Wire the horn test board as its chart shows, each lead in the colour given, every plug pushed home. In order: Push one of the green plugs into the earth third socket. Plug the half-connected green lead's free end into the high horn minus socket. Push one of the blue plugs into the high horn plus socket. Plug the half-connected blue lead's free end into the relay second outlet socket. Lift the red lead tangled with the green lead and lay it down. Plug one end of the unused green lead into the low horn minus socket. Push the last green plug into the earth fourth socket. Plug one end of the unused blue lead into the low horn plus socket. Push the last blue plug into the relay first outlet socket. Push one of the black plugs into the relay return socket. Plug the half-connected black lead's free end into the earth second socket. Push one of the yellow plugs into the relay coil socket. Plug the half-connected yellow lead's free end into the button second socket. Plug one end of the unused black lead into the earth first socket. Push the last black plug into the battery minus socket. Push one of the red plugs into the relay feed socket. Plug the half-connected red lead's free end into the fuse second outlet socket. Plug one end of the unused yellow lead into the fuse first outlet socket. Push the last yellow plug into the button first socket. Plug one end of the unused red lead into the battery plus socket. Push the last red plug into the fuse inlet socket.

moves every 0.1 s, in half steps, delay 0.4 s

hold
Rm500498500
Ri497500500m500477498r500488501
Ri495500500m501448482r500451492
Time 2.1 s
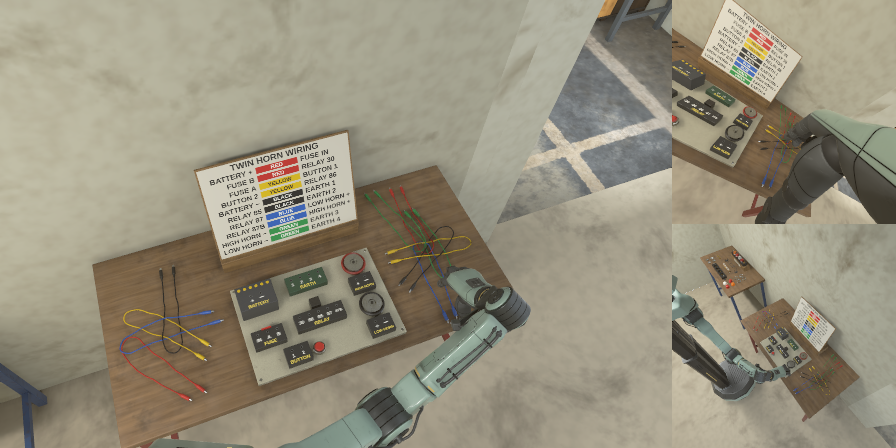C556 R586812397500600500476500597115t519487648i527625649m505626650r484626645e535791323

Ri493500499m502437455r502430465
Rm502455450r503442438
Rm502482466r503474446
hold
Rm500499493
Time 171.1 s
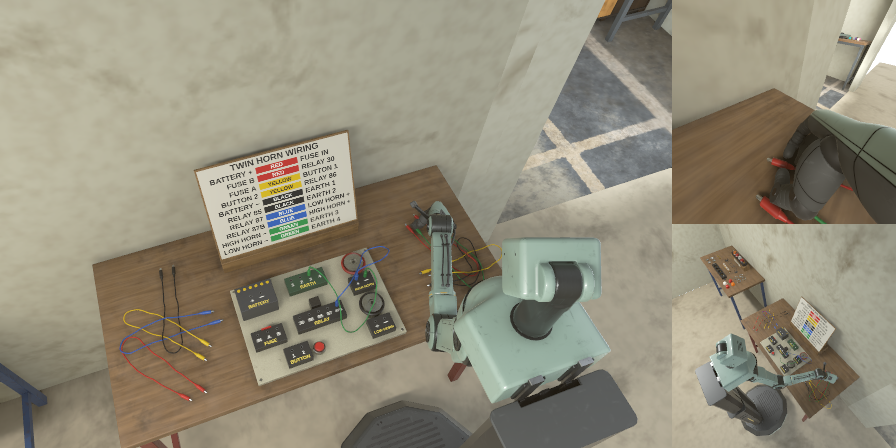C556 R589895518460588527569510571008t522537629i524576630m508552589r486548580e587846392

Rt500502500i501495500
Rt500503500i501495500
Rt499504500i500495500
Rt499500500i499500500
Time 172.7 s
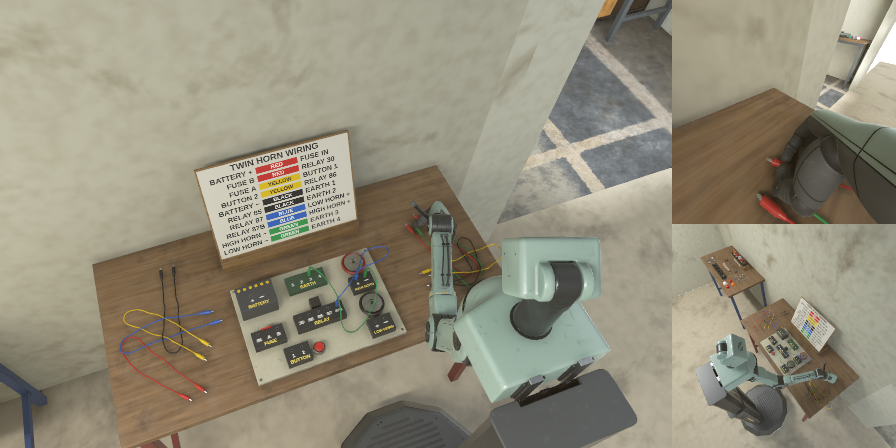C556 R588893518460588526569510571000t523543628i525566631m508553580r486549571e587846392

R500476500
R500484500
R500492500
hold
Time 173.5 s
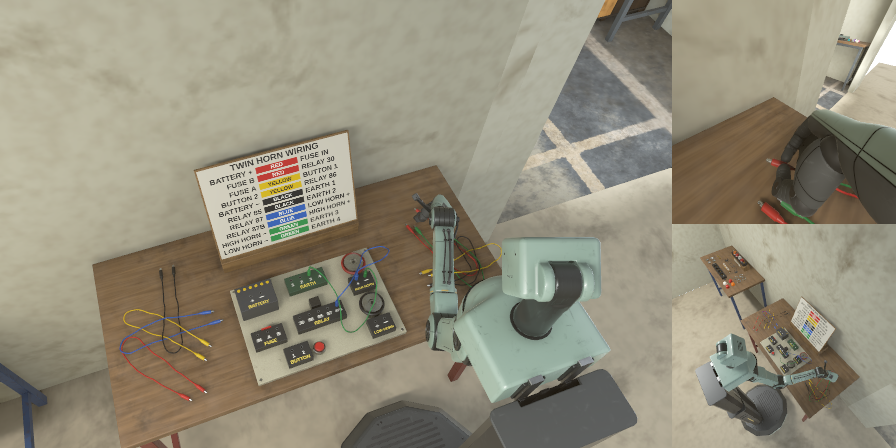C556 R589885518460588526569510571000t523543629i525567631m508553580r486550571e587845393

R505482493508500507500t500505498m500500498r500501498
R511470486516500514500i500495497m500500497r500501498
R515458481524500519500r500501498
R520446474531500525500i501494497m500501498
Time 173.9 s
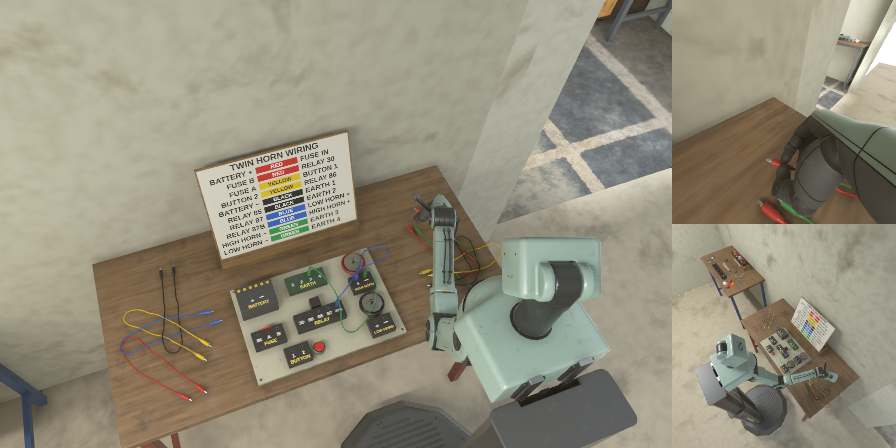C556 R589884517459587527569510571000t523543629i525566631m508553580r486550571e587846392

R521436471535498529500t500506498
R522432468536498531500t500507497i501493496r500500499
R520428469536498531500i502492495m500500499
R520426469536498531500t501508496i502491495
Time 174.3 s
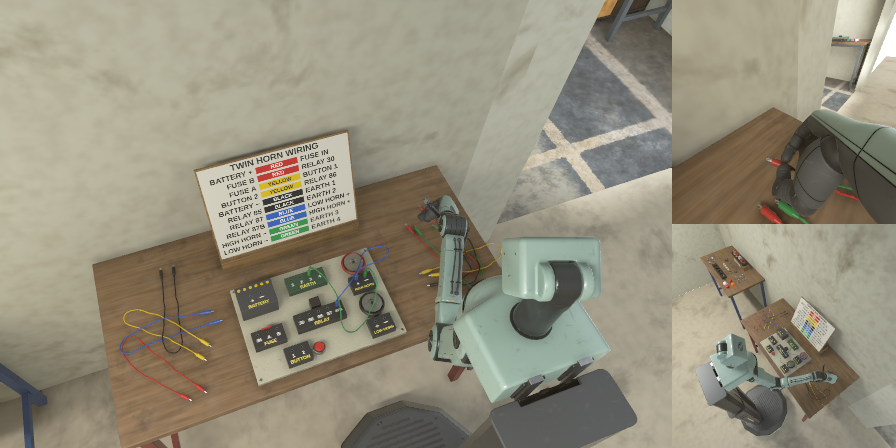C556 R591875514448575541568507573000t523543629i525566631m508554577r486551569e589849383

R520426469536498531500t501509496i502490494
R519424468536498531500
R517424468537496533500
R517424468537496533500
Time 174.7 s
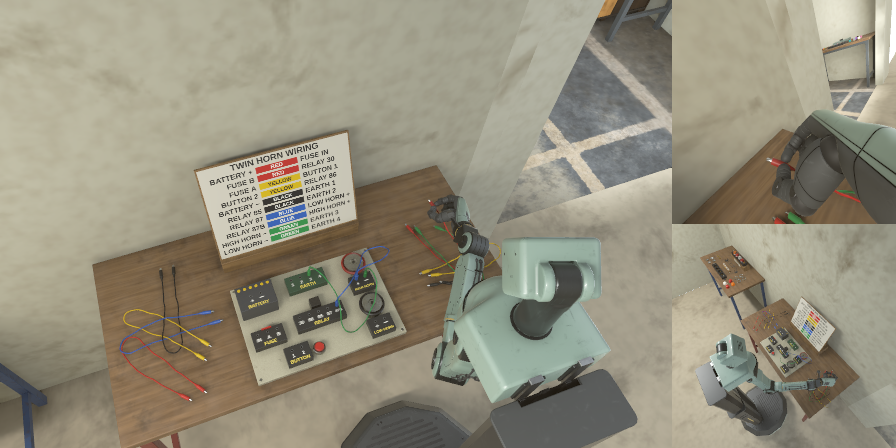C556 R595858508433549557566503575000t523543629i525566631m508554576r486551568e590852371

R517424468534496532500
R516424469534494532500
R514422470534494530500
R514420475529496526500
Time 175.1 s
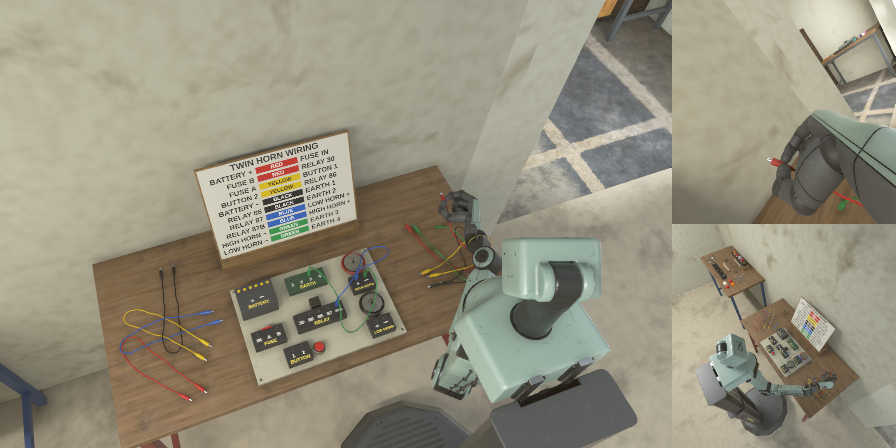C556 R599840501425515564564497577000t523543629i525566631m508554576r486551568e589853364

R509418478523496522500
R506416481517498516500
R504416482512500510500
R503414485508500507500
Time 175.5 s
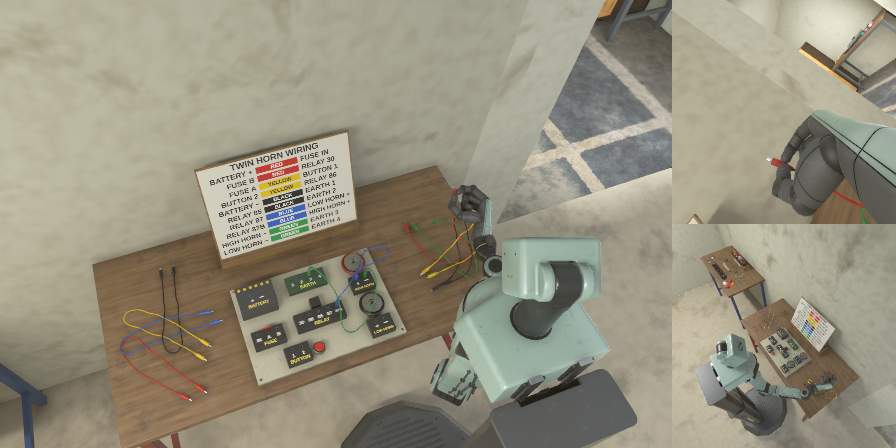C556 R602821494423484561563493577000t523543629i525566631m508554576r486551568e589853361

R502414486506500508500
R502414486508500507500
R502414486508500507500
R502414486505500506500
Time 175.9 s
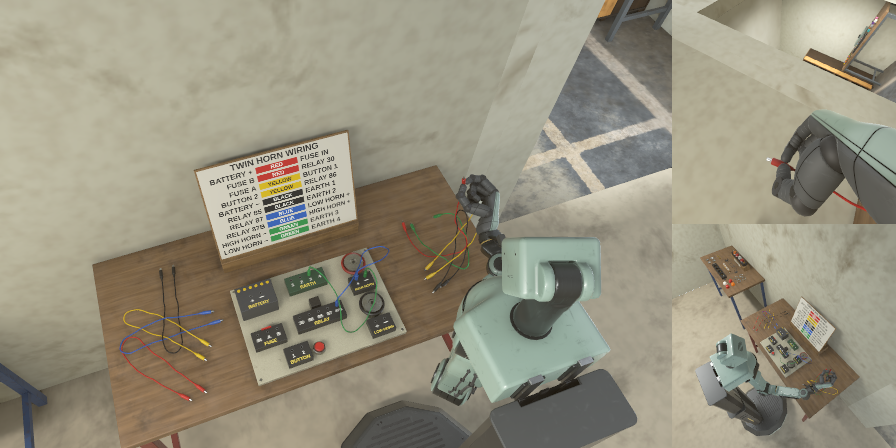C556 R603802490424472559563491577000t523543629i525566631m508554576r486551568e590853362

R502414486505500506500
R502414486507500505500
R500414487507500505500
R501414488505502504500
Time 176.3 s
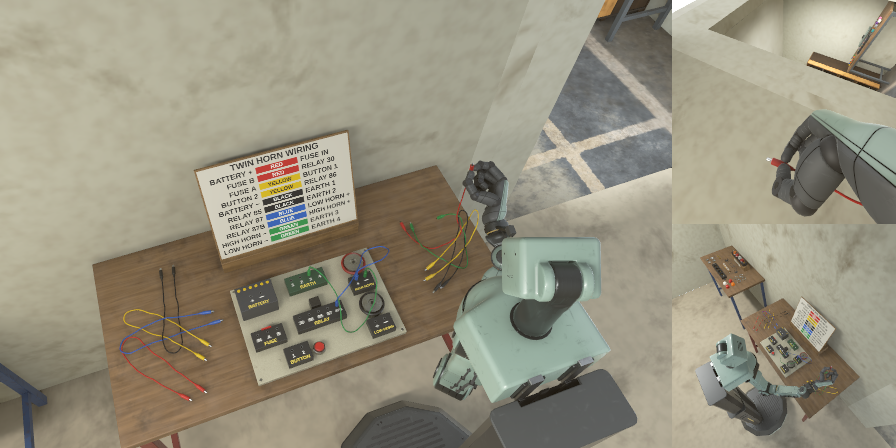C556 R604783487426465557564491577000t523543629i525566631m508554576r486551568e592853366

R500412491505502504500
R499412494
R500414496501500502500
R500414496
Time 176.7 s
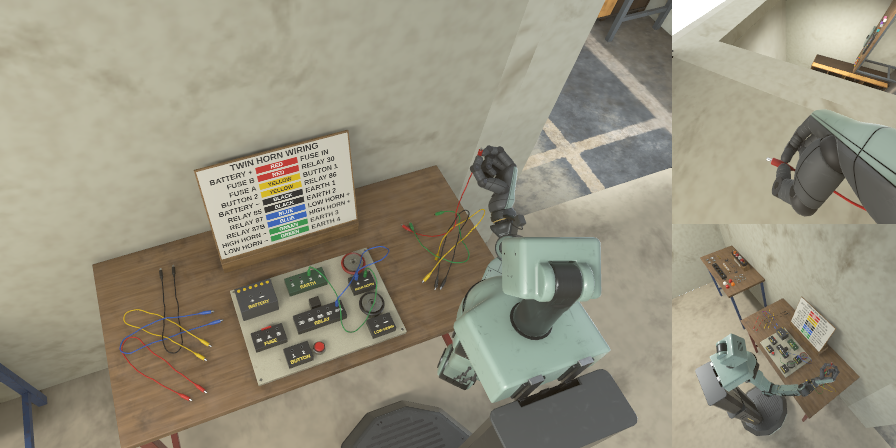C556 R604764484427460556564490576000t523543629i525566631m508554576r486551568e595851374

R500412496501502502500
R498412496
R498414496t501508497i502491495
R500424496t501509496i502490494
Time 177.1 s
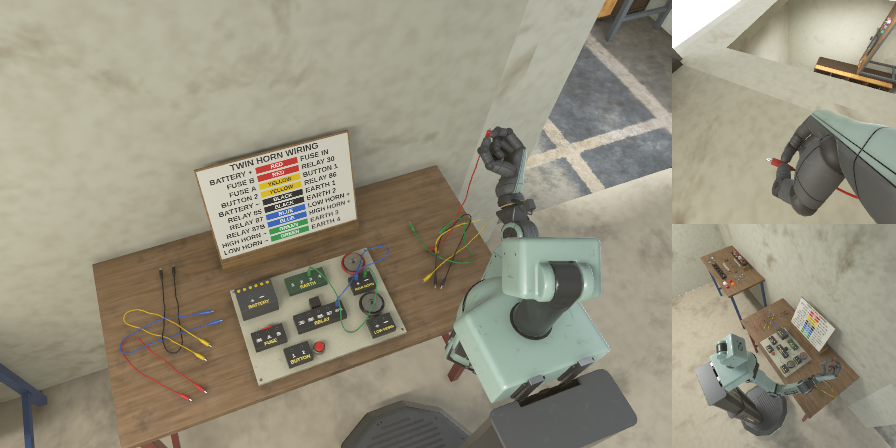C556 R604744483428458556565490576000t523543629i525566631m508554576r486551568e602846386

R500436496499502503500
R499454498t501507497i502491495
R497472499i502492495
R499488498t500503499i501495497
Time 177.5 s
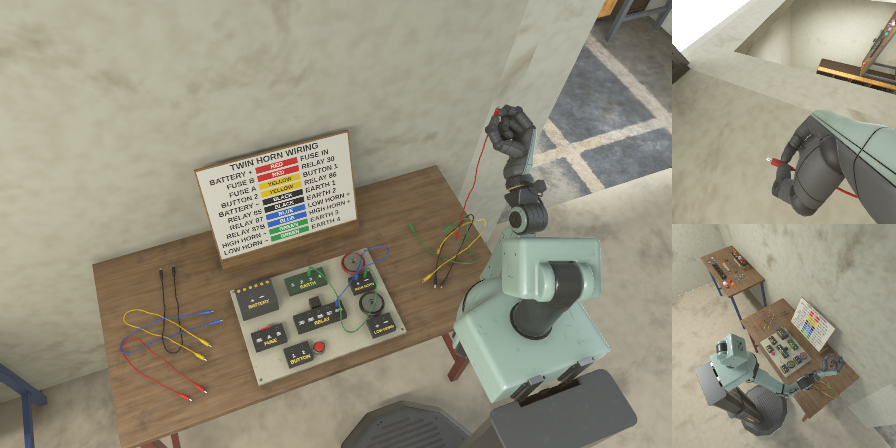C556 R604726482429458556565490575000t523543629i525566631m508554576r486551568e610838401

R499496498t500504498i500494496
Rt500505498i501493496
Rt501506497i502492495
Rt501507497
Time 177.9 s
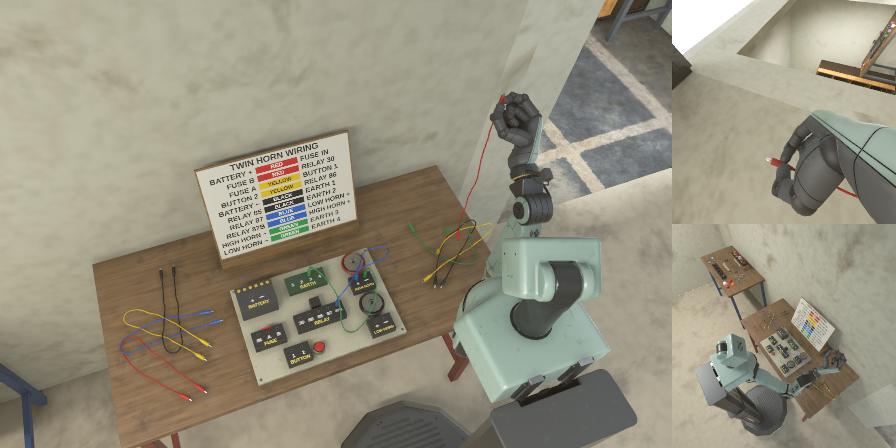C556 R604719482430457557566491575000t523543629i525566631m508554576r486551568e612833407

Rt501508496i502491494
Rt501509496i502490494
Ri501490494
hold
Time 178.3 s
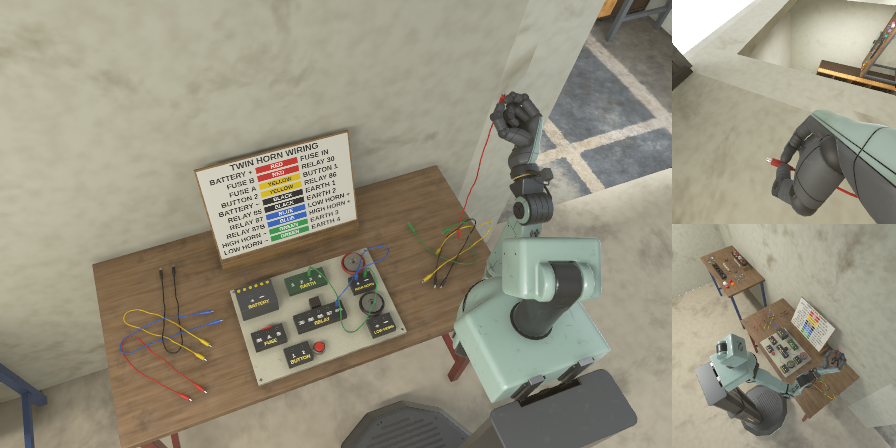C556 R604719482430457557566491575000t523543629i525566631m508554576r486551568e612833407

hold
hold
hold
hold
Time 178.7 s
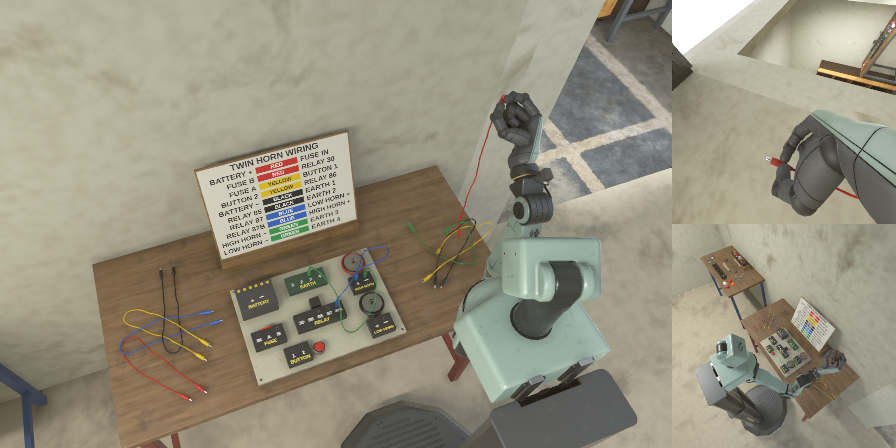C556 R604719482430457557566491575000t523543629i525566631m508554576r486551568e612833407

hold
R498498501
R493500508500498500500
R485500519499496498500
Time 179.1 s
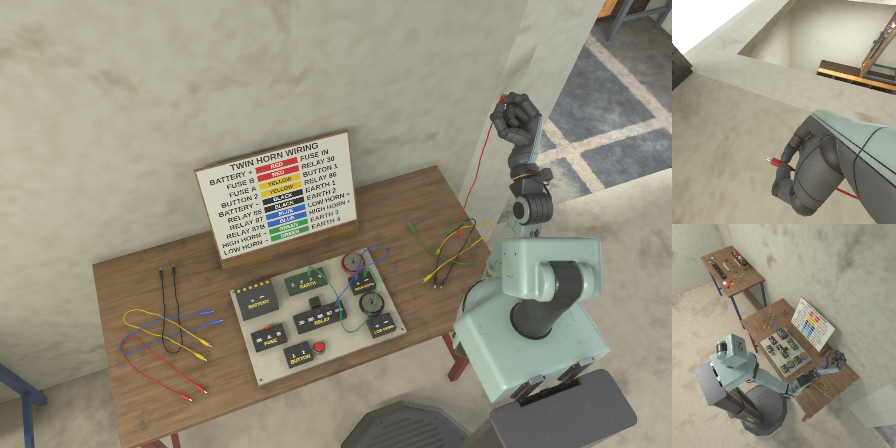C556 R604719482430457557566491575000t523543629i525566631m508554576r486551568e612833407

R474502536499496498500
R464504552500494500500
R453504565497492499500
R446504573497490499500i502491494
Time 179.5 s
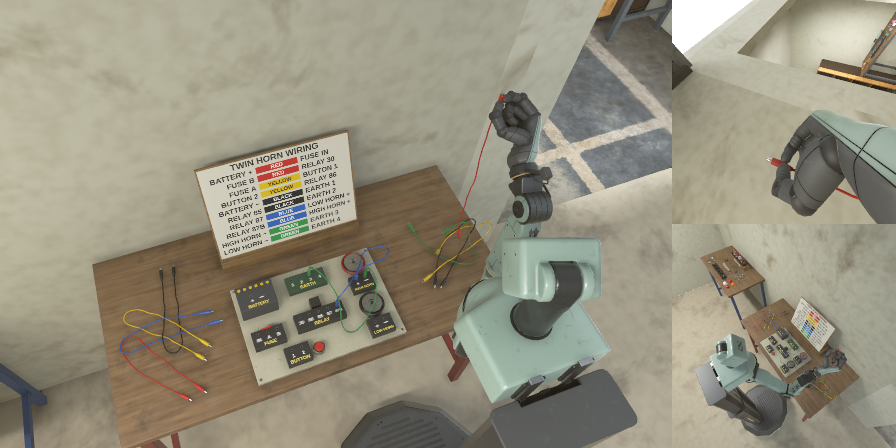C556 R603719484429458556565491576000t523543629i525566631m508554576r486551568e611833408

R444504579499490498500i502490494
R444506579497490499500
R443504577497490499500
R445504576497492499500
